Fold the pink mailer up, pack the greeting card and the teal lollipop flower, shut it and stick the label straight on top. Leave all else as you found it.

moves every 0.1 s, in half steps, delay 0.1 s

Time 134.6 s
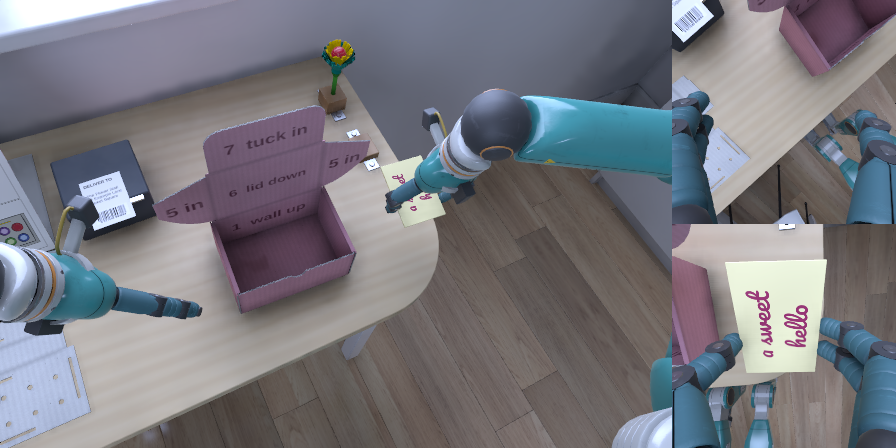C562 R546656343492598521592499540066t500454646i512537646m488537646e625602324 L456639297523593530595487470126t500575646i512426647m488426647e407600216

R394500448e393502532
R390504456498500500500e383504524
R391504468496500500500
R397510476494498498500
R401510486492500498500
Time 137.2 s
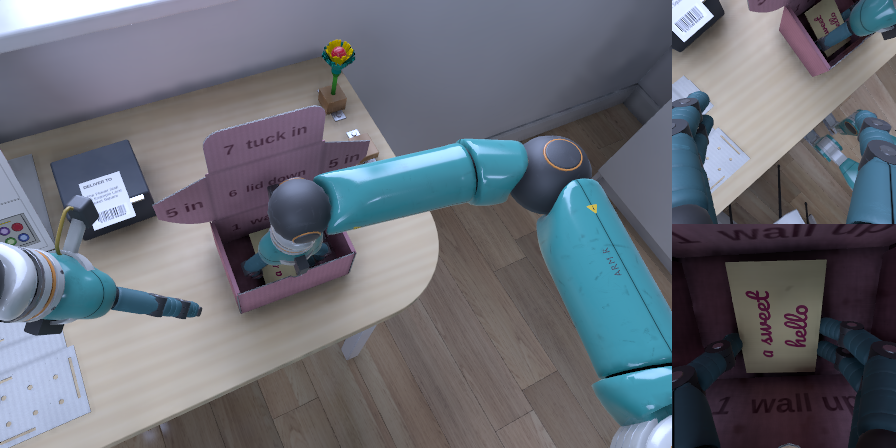C562 R499681327494599515592500540067t500454646i512538647m488537646e576618331 L456639297523593530595487470126t500575646i512426647m488426647e407600216

Rt500497500i500503500m500503500
Rt500496500i500504500m500504500
Rt500493500i500511500m500512500
Ri500511500m500513500
Rt500498500m500512500
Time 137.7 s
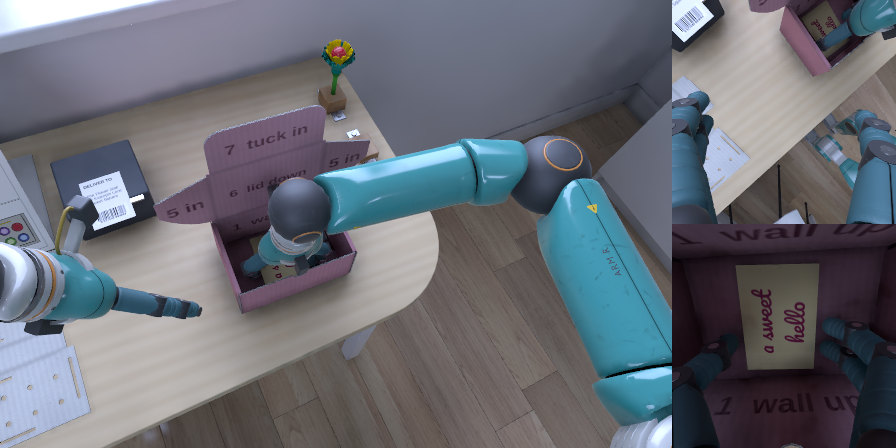C562 R499681327494599515592500540079t500448646i512544647m488544647e576618331 L456639297523593530595487470126t500575646i512426647m488426647e407600216

Rt500501500
Rm500502500
Rm500499500
hold
R500480500
R500440498
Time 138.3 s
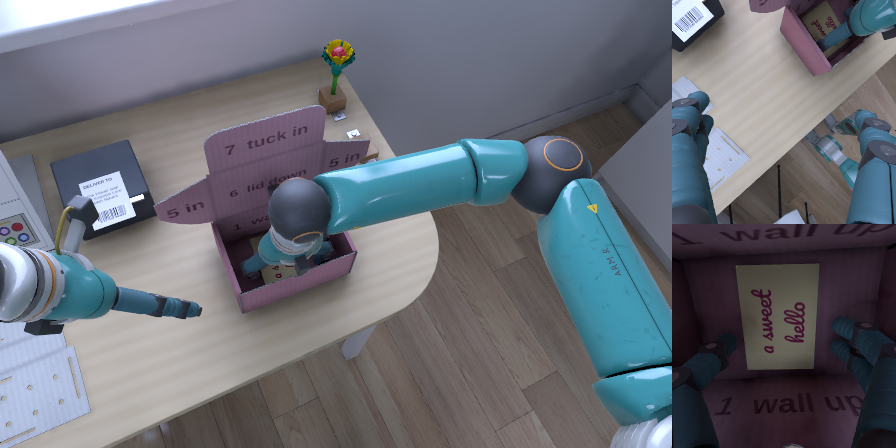C562 R499681327494599515592500540086t500448646i512550647m488551647e576618331 L456639297523593530595487470126t500575646i512426647m488426647e407600216

R502410496e504444498
R508404498
R522414501502500502500
R544432506506500504500
R569448513510500508500
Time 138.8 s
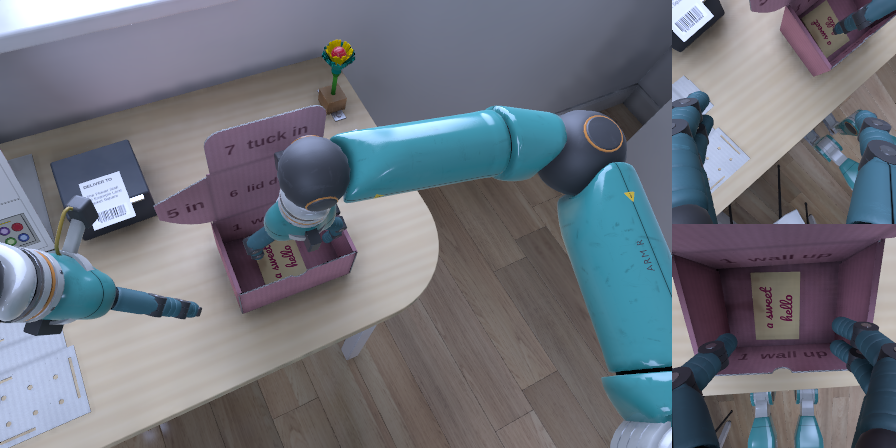C562 R502659327492598516591501541086t500448646i512550647m488551647e579606331 L456639297523593530594487470126t500575646i512426647m488426647e407600216

R593468521512500512500
R609484528515498513500
R617494538518496511500
R616500548520494511500e647492461
R610504558522494509500
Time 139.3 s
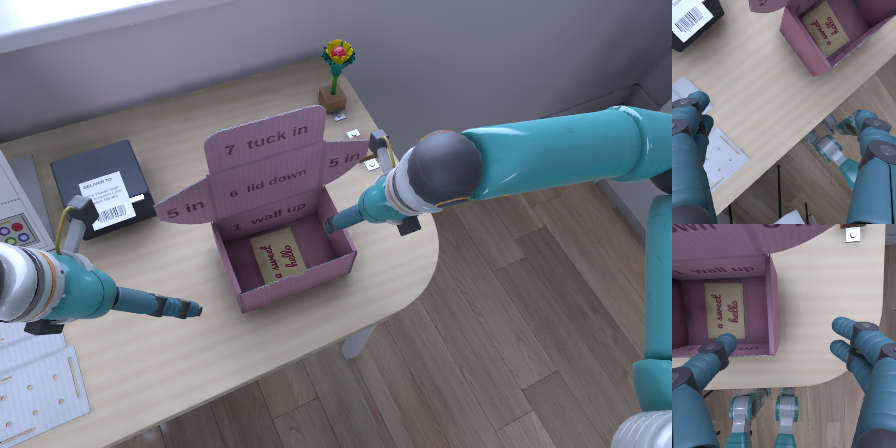C562 R529652335481593530590505543086t500448646i512550647m488551647e610602329 L456639297523592530594487470126t500575646i512426647m488426647e407600216

R601506568526494509500
R581508579530490511500
R555510592533490515500
R528512603537490519500
R502516610537490519500
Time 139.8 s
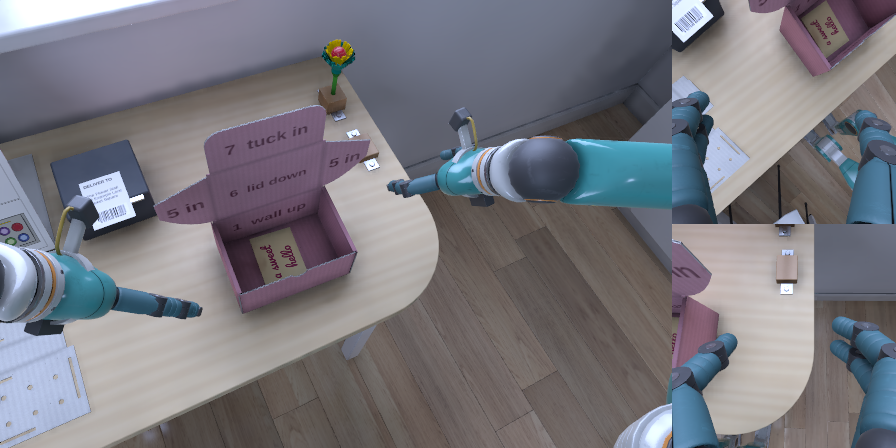C562 R550654357467579552586503551086t500448646i512550647m488551647e642602314 L456639297523592531594487470126t500575646i512426647m488426647e407600216

R478518613533490519500
R458522616529492517500e465534533
R446524614523496513500
R438522612518496509500
R434524611514498509500
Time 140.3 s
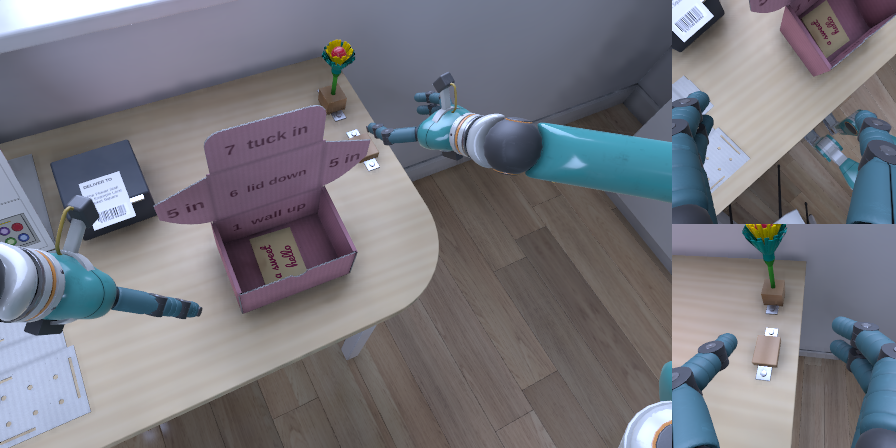C562 R542659388453557567582500558086t500448646i512551647m488551647e639610318 L456639297523593530595487470126t500575646i512426647m488426647e407600216

R443520590510498508500
R470512545
R490502510
hold
hold
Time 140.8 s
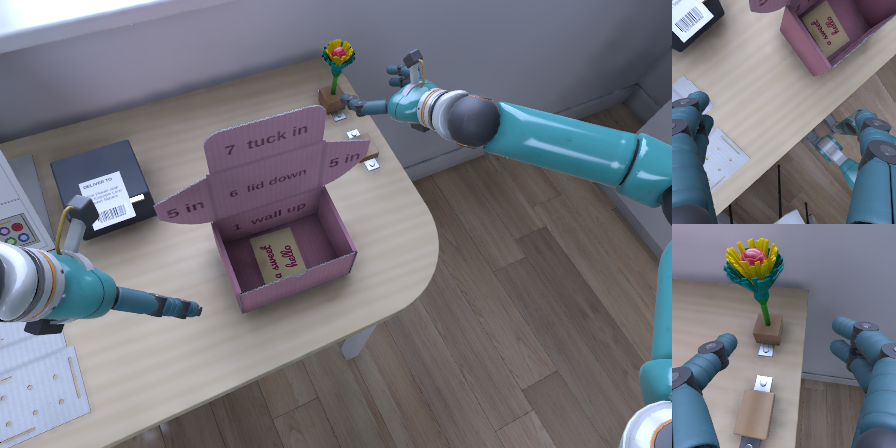C562 R533662403450551569581499559086t500448646i512551647m488551647e626618325 L456639297523593530595487470126t500575646i512426647m488426647e407600216

hold
hold
R498498502
hold
hold
hold
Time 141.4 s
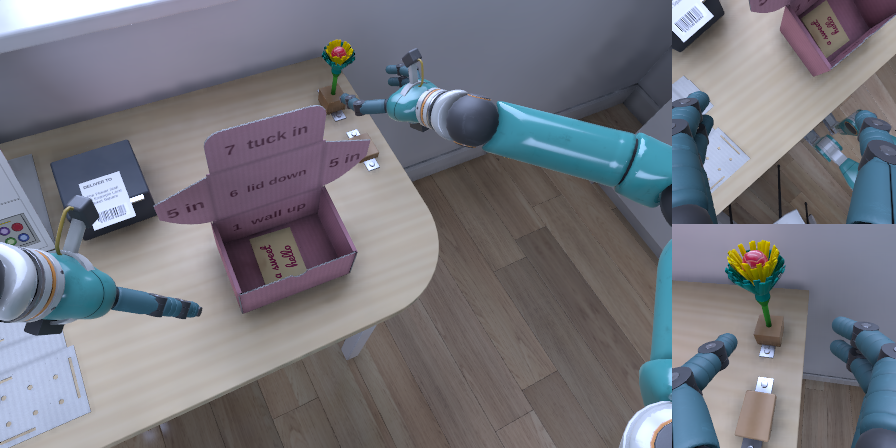C562 R532662403450551569581500559086t500448646i512551647m488551647e626618326 L456639297523593530595487470126t500575646i512426647m488426647e407600216

R480508503t500507500i500492500m500492500
R460516507t500512500i500488500m500488500
R456522512i500488500m500488500
R465520515t500508500i500488500m500488500e460512513
R473518519t500504500i500488500m500488500
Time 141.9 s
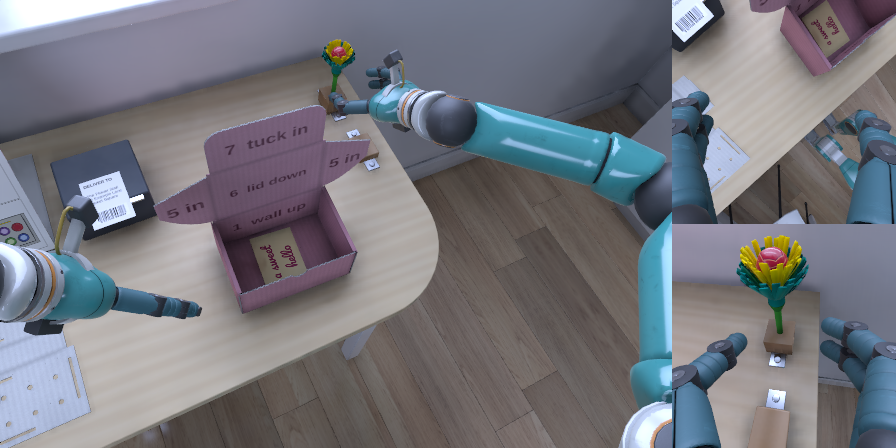C562 R525665405450552569581500559065t500458646i512540647m488540647e620621328 L456639297523593530595487470126t500575646i512426647m488426647e407600216

R477516521t500504500i500488500m500488500
R481518521t500511500i500488500m500488500
R485514521t500512500i500488500m500488500
R489512516t500512500i500488500m500488500
R491510514t500513500i500495500m500495500
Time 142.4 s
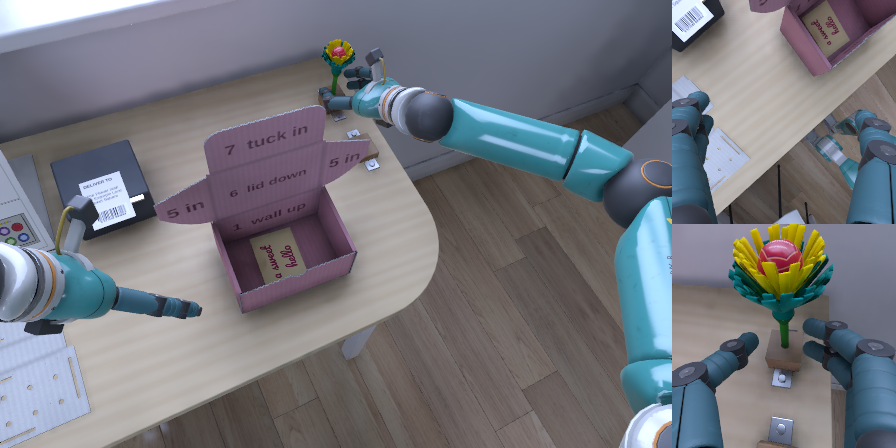C562 R520670410450551569581500559037t500470646i512523647m488524647e612624330 L456639297523593530595487470126t500575646i512426647m488426647e407600216

R494508510t500512500i500495500m500495500
Rt500503499i500497499m500497499
R500500500t500504498i500493499m500493499
Rt500502500i500499500m500499500
Rt500506499i500498499m500498499
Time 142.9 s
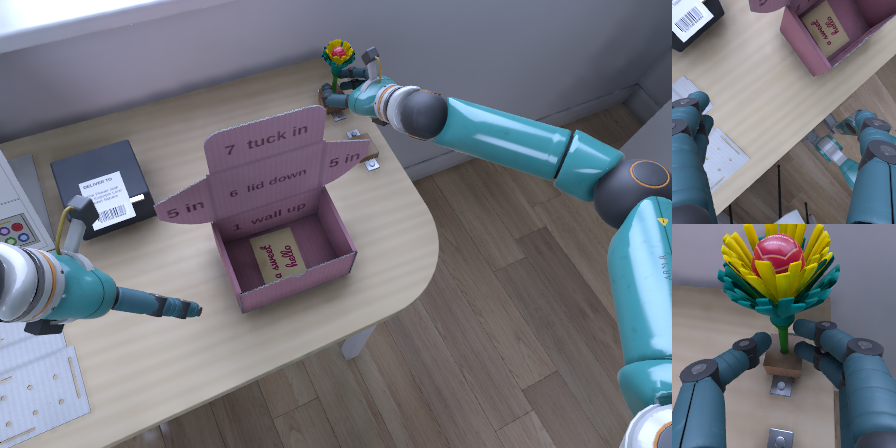C562 R518671412450551569581500559018t500481645i512515646m488515646e609625331 L456639297523593530595487470126t500575646i512426647m488426647e407600216

Rt500507499i500498499m500498499
Rt500499500i500500501m500499500
Rt500498501i500502501m500501501
hold
R502500500
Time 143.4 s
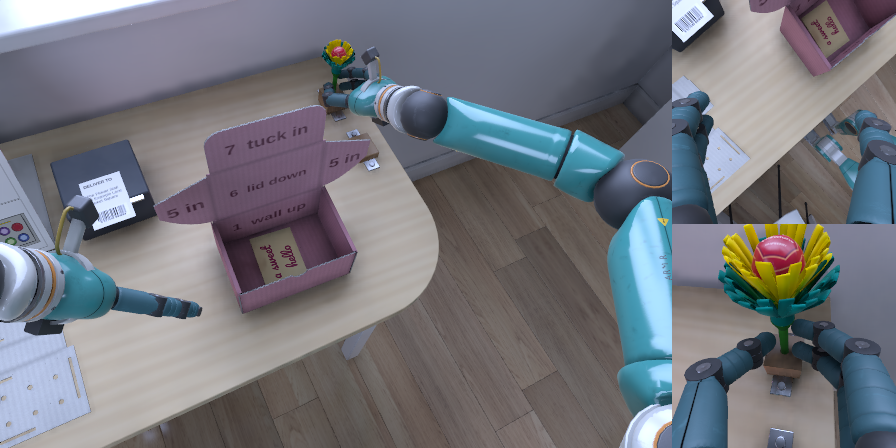C562 R518671412450551570581500559015t500483645i512515647m488515646e609625331 L456639297523593530595487470126t500575646i512426647m488426647e407600216

hold
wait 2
Rt500505500i500495500m500495500
hold
Rt500505500i500495500
Rt500505500i500495500m500495500
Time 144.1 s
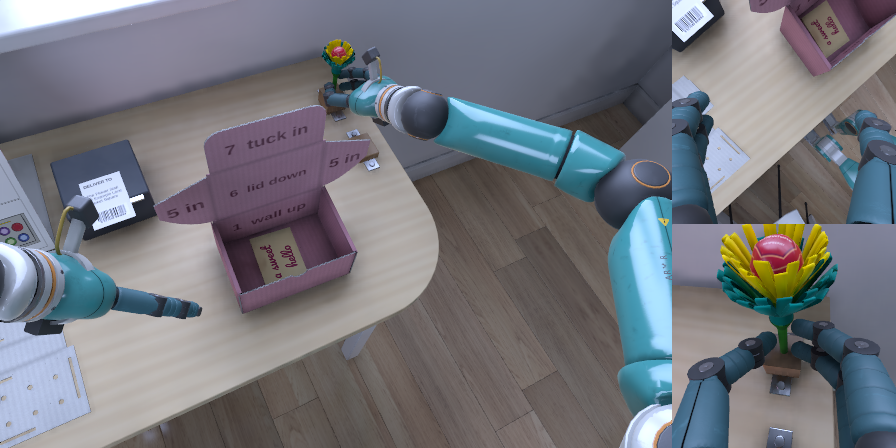C562 R519671412450551570581500559010t500486645i512513647m488513647e609625331 L456639297523593530595487470126t500575646i512426647m488426647e407600216

Rt500505500i500495500m500495500
Rt500501500i500494500m500495500
Rt500499500i500500499m500495500
Rt500506497i500495497m500498498
Rt500512495i500493496m500495497
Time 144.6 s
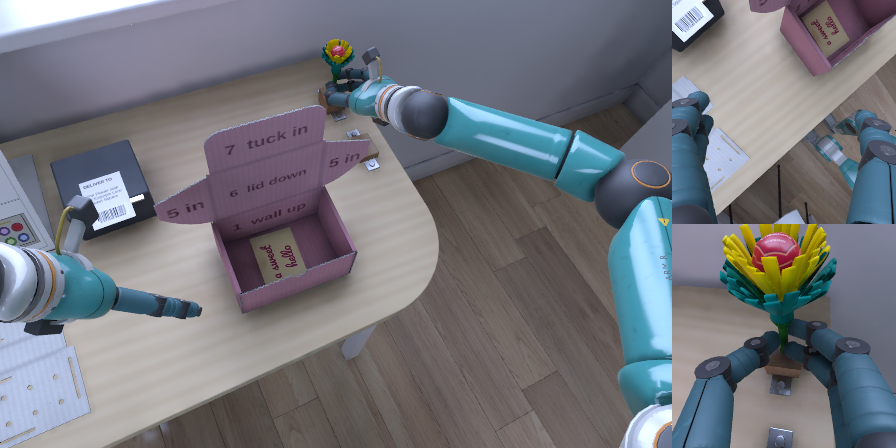C562 R519671412450551569581500559003t500488646i512510648m488507647e609625331 L456639297523593530595487470126t500575646i512426647m488426647e407600216

Rt500515493i500490496m500493496
Rt500513494i500489496
hold
Rt500511495
Rm500492496
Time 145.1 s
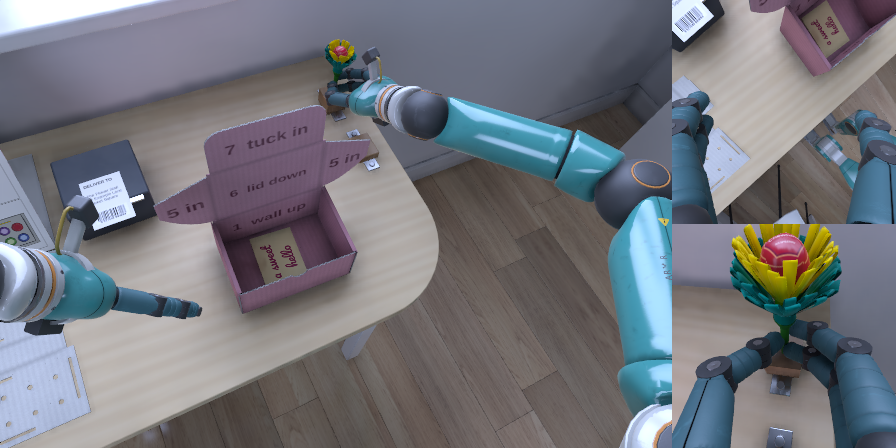C562 R519671412450551569581500559000t500492645i512510647m488506646e609625331 L456639297523593530595487470126t500575646i512426647m488426647e407600216

hold
hold
R500494500
R500482500
R500472500
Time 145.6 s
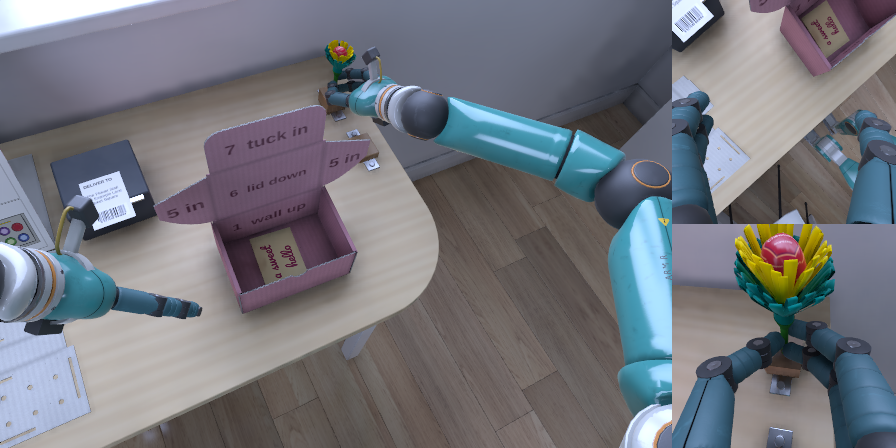C562 R519670412450551569581500559000t500492645i512509647m488506646e609625331 L456639297523593530595487470126t500575646i512426647m488426647e407600216

R500468500
R500466500
R500464500
R500470500
R500484500
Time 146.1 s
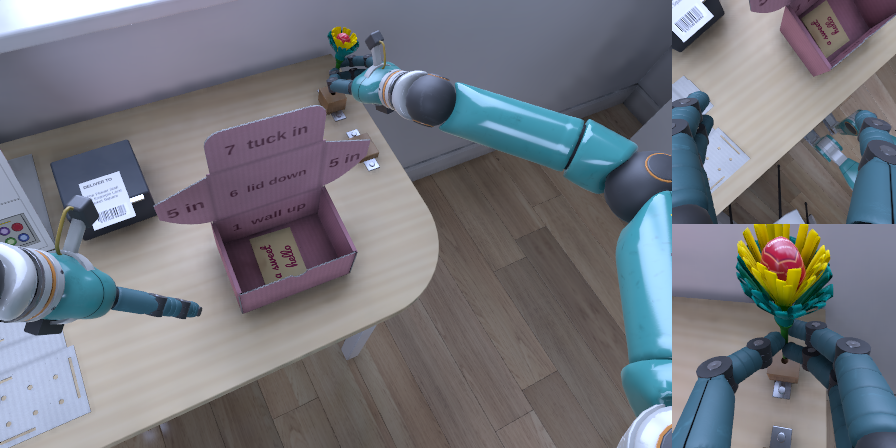C562 R519662412450551570581500559000t500492644i512509647m488505645e610621331 L456639297523593530595487470126t500575646i512426647m488426647e407600216

hold
Ri500489495m500493497
hold
R515494483500496496500 Lt500492500i500509500m500509500
R544486456497490486500e552460486 Lt500488500i500512500m500512500
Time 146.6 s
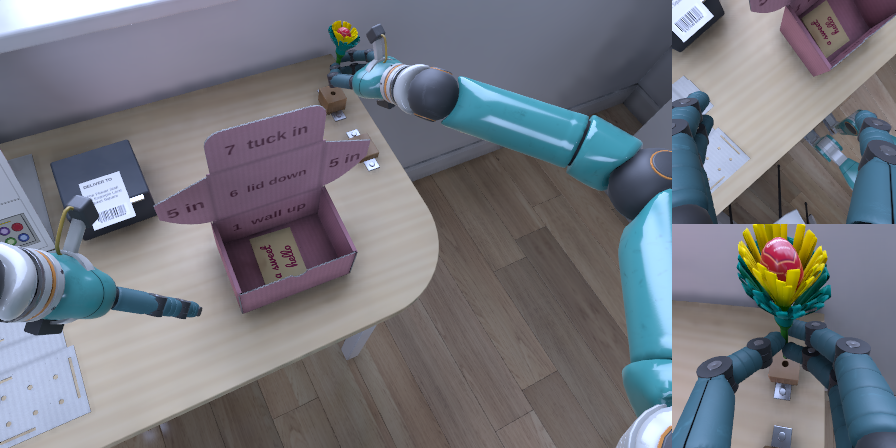C562 R519660412450551569581500559000t500492644i512508647m488505645e611620331 L456639297523593530595487470126t500575646i512426647m488426647e407600216

R566478438495484480500 Lt500489500i500512500m500511500
R573474431493482478500 Lt500491499i500511499m500510499
R571476429493482476500 Lt500493500i500511500m500511500
R571478425493480474500 Lt500494500i500511500m500511500
R571478421491476470500 Lt500494500i500512500m500512500
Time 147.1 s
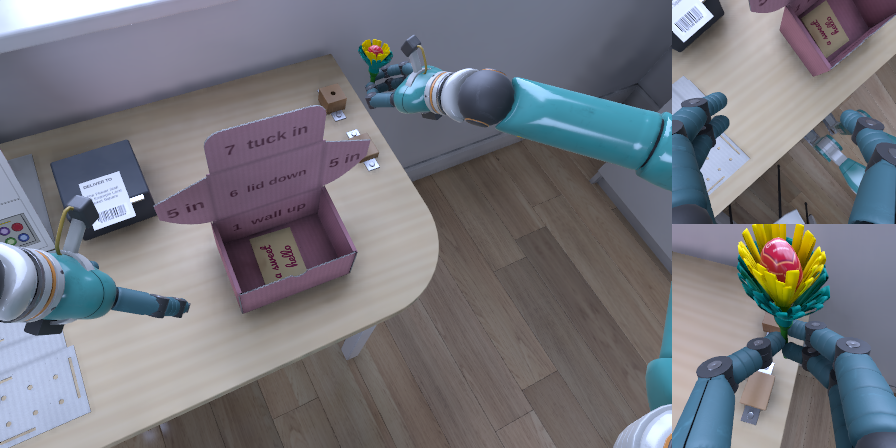C562 R535655396451562561572489569000t500492644i512508646m488505645e628608324 L456639297523593530594487470100t500560646i512443647m488442647e407600216

R571478415491474466500 Lt500493500i500512500m500511500
R567480405491470462500 Lt500493500i500512500m500511500
R558482398488466458500 Lt500492500i500512500m500512500
R540486394486462452500 Lt500491500i500512500m500512500
R518490391486460448500e486476503 Lt500491500i500512500m500512500
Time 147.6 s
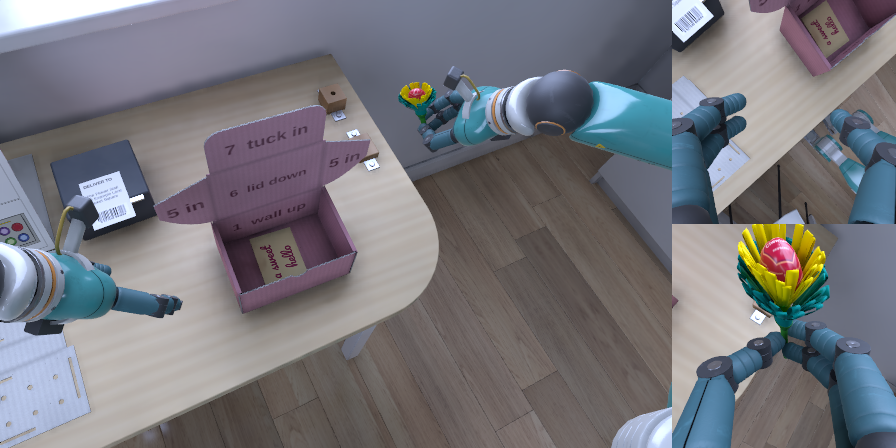C562 R554650372461581544546475585000t500492644i512508646m488505645e643599312 L456639297523593530594487470074t500551646i512460647m488459647e407600216

R486492394486458446500e457476528 Lt500491500i500512500m500512500
R454496400486456444500e414480555 Lt500491500i500506500m500511500
R429502411486458444500e373482571 Lt500489500i500505500m500506500
R407504425486460446500e340482570 Lt500488500i500504500m500505500
R392506442488464452500e322486555 Lt500488500
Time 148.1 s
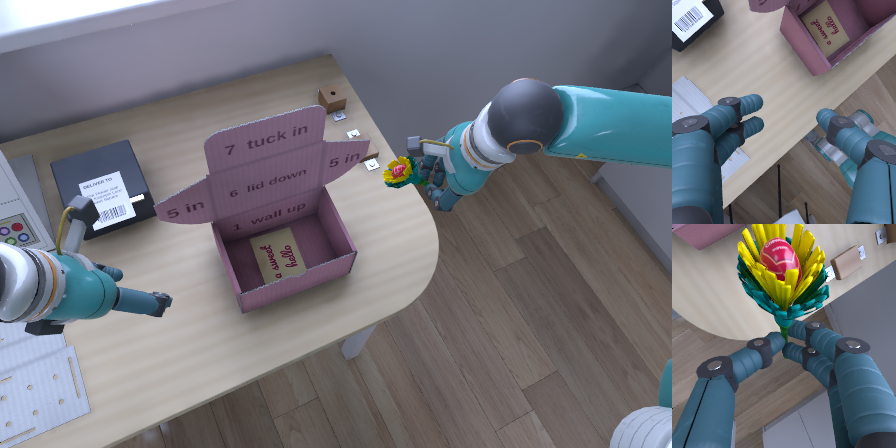C562 R548649344492597524497475597000t500492644i512508646m488505645e627593321 L456639297523593530595487470046t500537646i512473647m488475647e407600216

R382510458490468458500e315492533 Lt500496499i500504499m500505499
R381512470491472464500 Lt500487496i500512497m500512497
R383514478491474468500 Lt500496499i500503499m500503499
R387520486493478474500e343498472 Lt500487497i500508498m500507498
R392520492495482478500e358498457 Lt500502502i500494502m500494502
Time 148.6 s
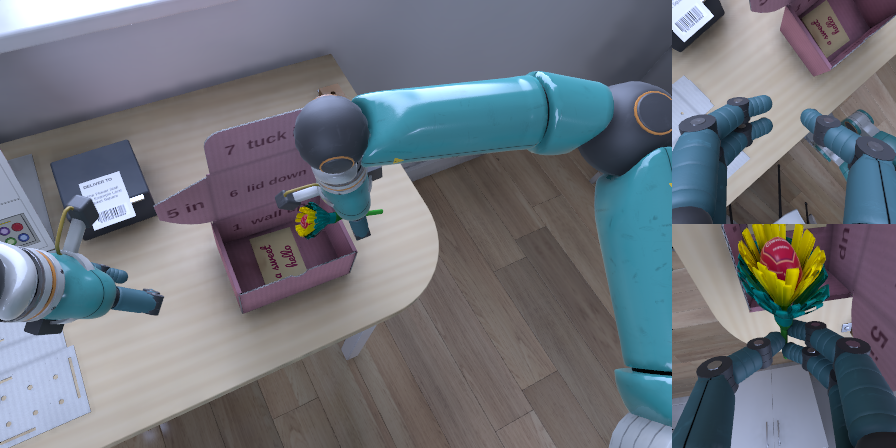C562 R519651333524595517462493592000t500492644i512508646m488505645e579592328 L456639297522593530595487470022t500522644i512483645m488483645e407600216

R420512497497488486500
R462508499500494494500
Lm500497500
Li500499500
hold
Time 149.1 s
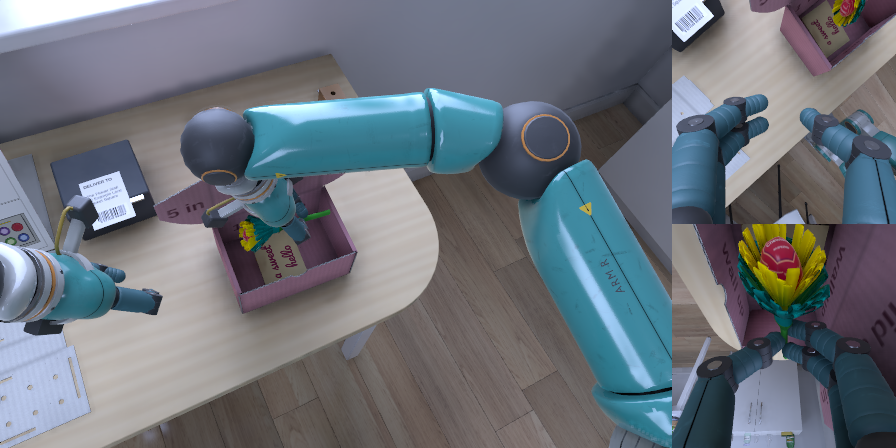C562 R502654332534592518453500588000t500492644i512508646m488505645e557593321 L456639297523593530595487470029t500523646i512478647m488478647e407600216

hold
hold
L500500498
hold
hold
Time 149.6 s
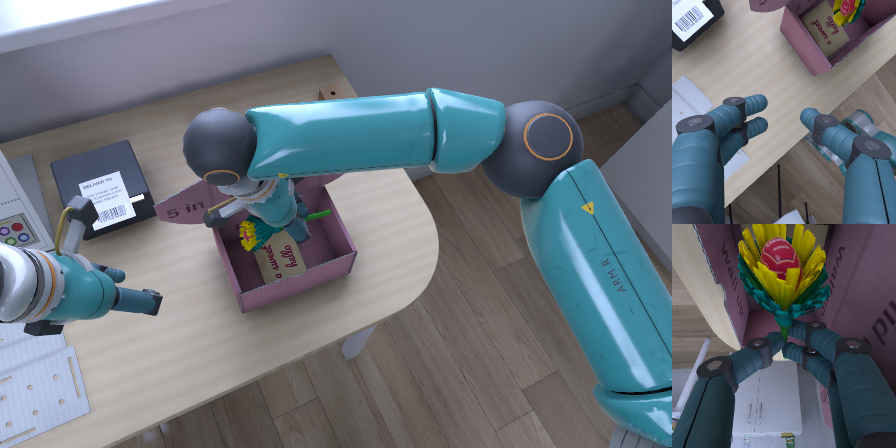C562 R502654332534593518453500588000t500492644i512508646m488505645e557593321 L456639297523593530595487470029t500524646i512477647m488477646e407600216

hold
R498526500496500508500
R496554500493500514500
R498566500492502512500
R498564500496502510500t500510496i500488495m500494498
R498562498498500506500
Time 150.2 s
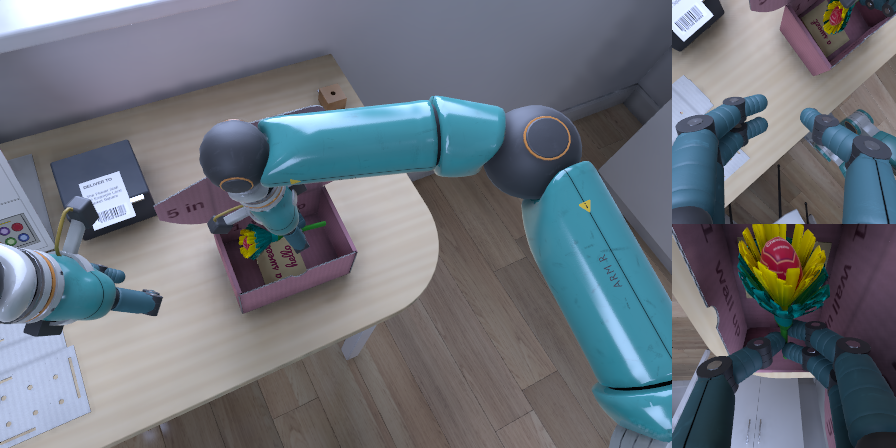C562 R502664332527595514454500589000t500492644i512508646m488505645e560598324 L456639297523593530595487470029t500524646i512477647m488477646e407600216

R500556500
R500546500
R500536500
R500520500
hold
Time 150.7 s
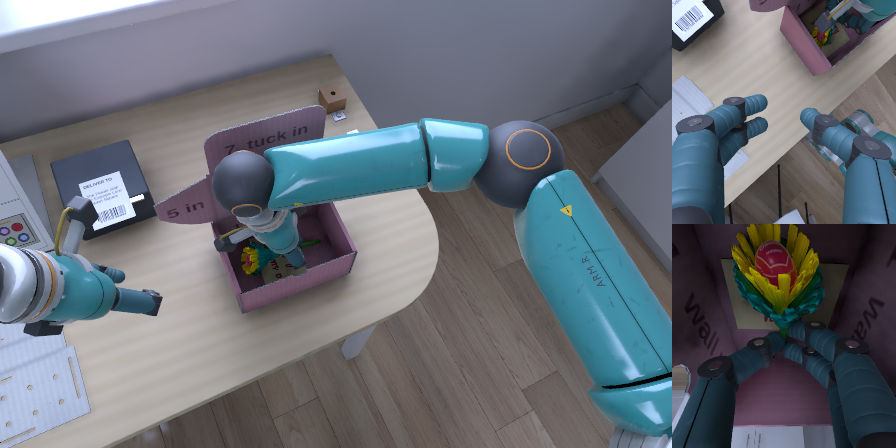C562 R501678332524596513454500589000t500492645i512508646m488505646e560606325 L456639297523593530595487470029t500524646i512477647m488477646e407600216

hold
hold
Rt500509496i500491495
Rt500504498i500496498m500498499
Rt500499500i500501500m500501500
Rt500498500i500502500m500502500
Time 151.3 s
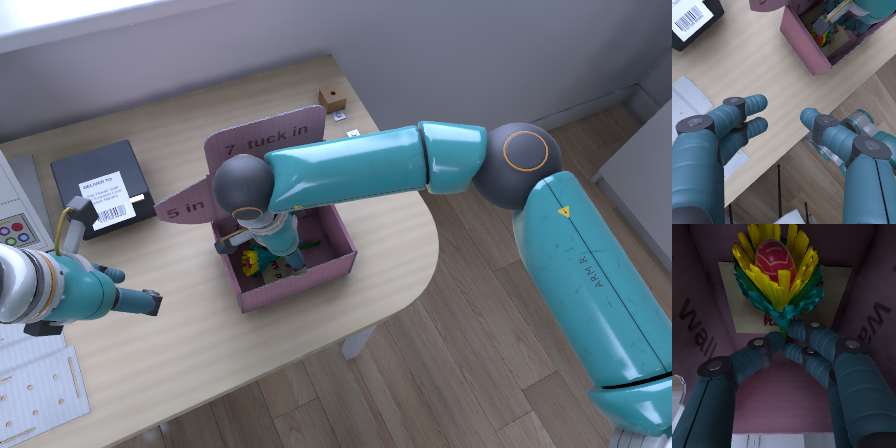C562 R501678332524596513454499589000t500492645i512508646m488505646e560606325 L456639297523593530595487470029t500524646i512477647m488477646e407600216

Rt500497500i500503500m500504500
Rt500496500i500504500m500505500
Rt500493500i500506500m500509500
Rm500508501
Ri500504500
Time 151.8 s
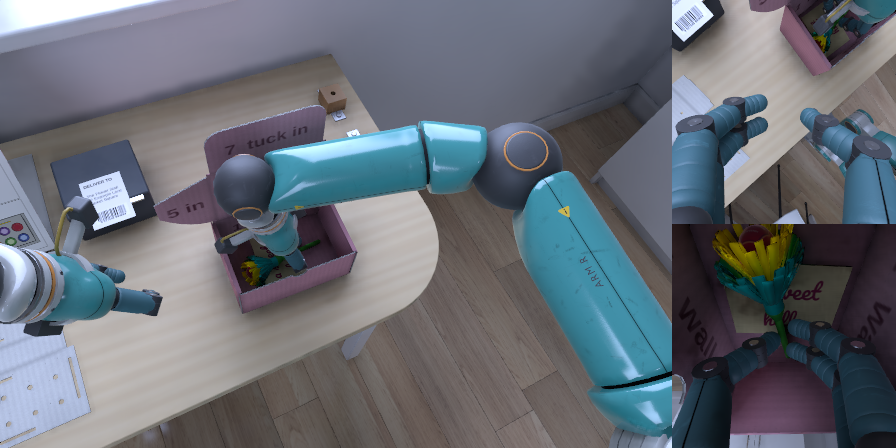C562 R501678332524596513454499589008t500487645i512513647m488510646e560606325 L456639297523593530595487470029t500524646i512477647m488477646e407600216

Rt500498500
hold
hold
hold
hold
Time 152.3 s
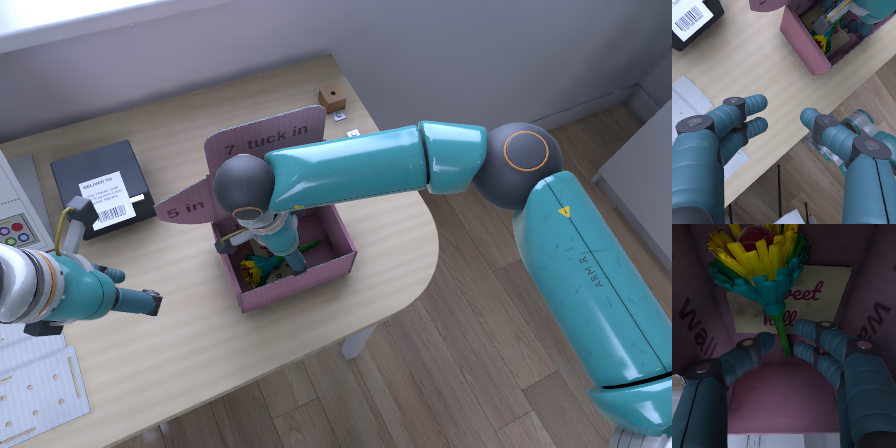C562 R501678332524596513454499589016t500483645i512516647m488516647e560606325 L456639297523593530595487470029t500524646i512477647m488477646e407600216

R500498500
R502470502498500502500
R504436502496502506500
R506416502496502508500e528450501 L500498500
R508414504494502508500 L498498502500502500500
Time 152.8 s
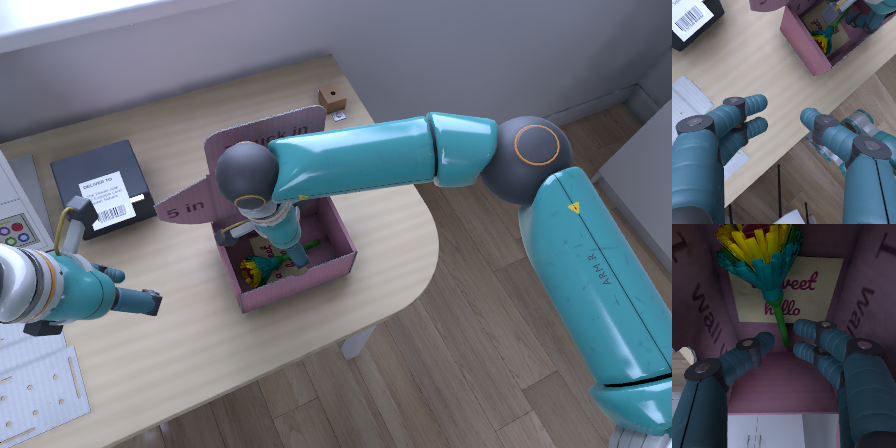C562 R502672332522597512455500589017t500483645i512517647m488516647e563603326 L456639297523593530595487470029t500524646i512477647m488477646e407600216

R518416505493502514500 L491498516504524502500
R532420509491502520500 L479496535510554504500
R553426516487502529500 L474496545512570506500e503514536
R569430519481504535500 L472496547512574508500e506514544
R587440527479504539500 L474496547514574507500
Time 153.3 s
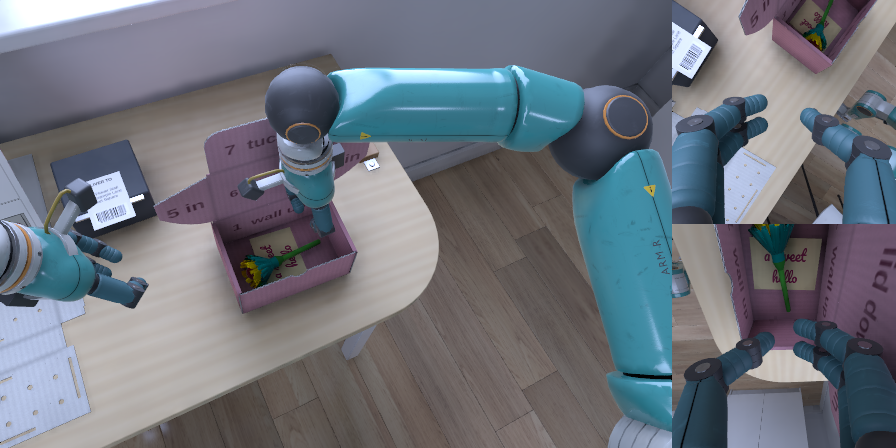C562 R509649334506600504456499590017t500483645i512517647m488516647e580593328 L452638303530591527580491440029t500524646i512477647m488477646e407603220

R597452538480502541500 L476496545512572506500
R598466552481502537500 L483496531508550504500
R596474562485502531500
R593484571487502525500 L498500500502504502500
R589492575491500520500
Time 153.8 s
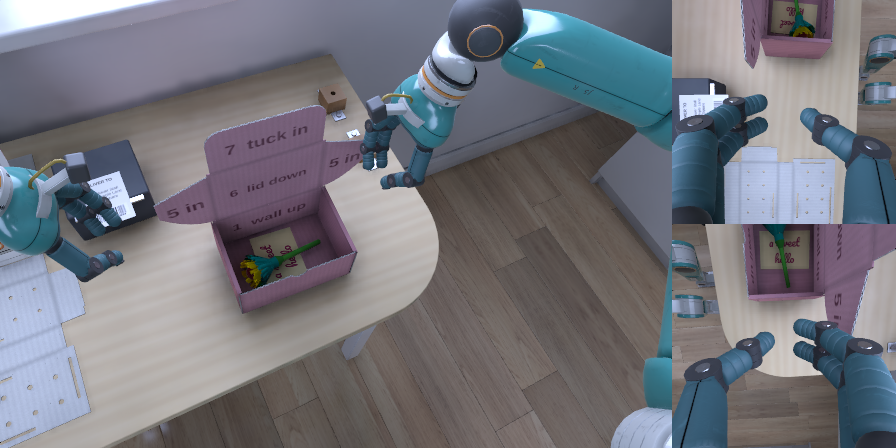C562 R533637345471595487459500591017t500483645i512517647m488516647e618596326 L447638312539591517541499409029t500524646i512477647m488477646e410606232

R560498554494500512500
R523500523 L500500502
hold
R498500498
R500500498500500500500
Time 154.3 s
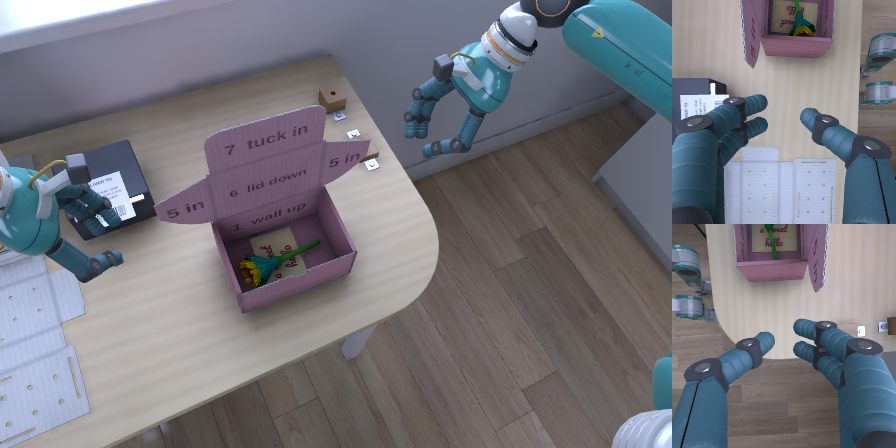C562 R545636356462591483459500591017t500483645i512517647m488516647e627599323 L447638312538591517541500409029t500524646i512477647m488477646e410606232

B493502500
B479506501
B466511503
B460513503
B464511502
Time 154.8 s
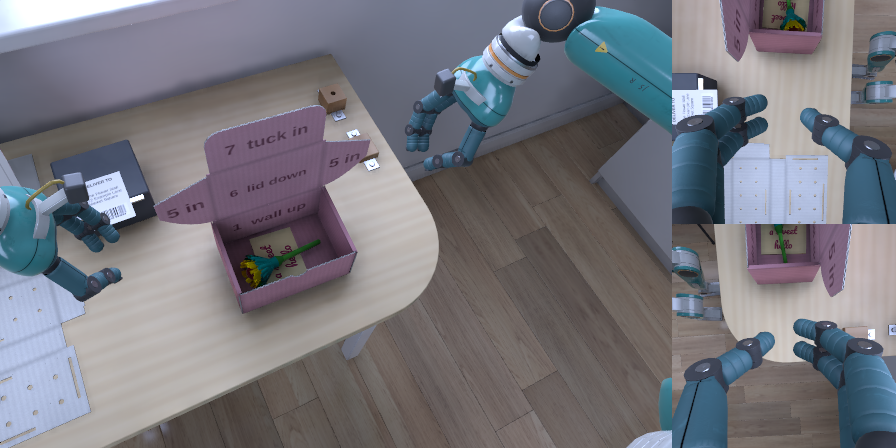C562 R546636349462591482459500591017t500483645i512517647m488516647e627599315 L447638304538591517541500409029t500524646i512477647m488477646e411606224

R500502504 B479507501
hold
hold
hold
hold
